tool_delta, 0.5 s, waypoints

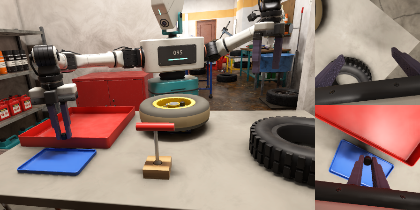R -331 276 628, 1 100 1, 98 -1 17, 20. L 418 119 805, 0 100 0, 83 0 56, 128. Base. Camera 1197, -2 29 96, 100 6 0

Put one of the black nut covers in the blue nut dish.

R490480551502499501494 L500500500500500500500 B500500500
